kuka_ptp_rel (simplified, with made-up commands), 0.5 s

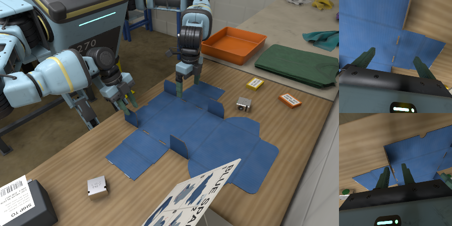R joints 112 43 -94 132 -116 79 -88, 428 -120 74, 30 14 -94, -2 99 14, 33. L joints 117 27 -93 93 -90 85 -114, 529 104 81, -1 -3 -100, 0 100 -3, 106. Torso joints 389. Base. Camera 937 -479 595, -49 55 -68, 77 64 -4

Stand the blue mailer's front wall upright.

R: PTP_REL {A1 -1.36, A2 -3.97, A3 -7.03, A4 7.98, A5 -20.47, A6 12.86, A7 11.53}
R: GRIP(24.0)
L: PTP_REL {A1 -5.77, A2 -4.15, A3 -3.03, A4 -10.04, A5 -4.79, A6 -4.25, A7 -4.96}
